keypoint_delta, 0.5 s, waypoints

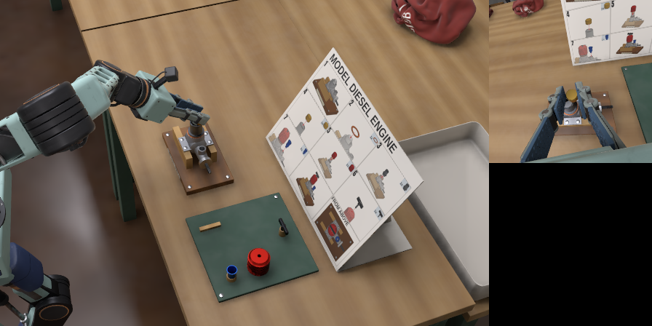R -52 1209 1161, 64 68 36, 50 0 -87, 22. Base. Camera 1382, 4 76 64, 100 -5 0

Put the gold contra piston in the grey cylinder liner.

R491505512500499500496499509
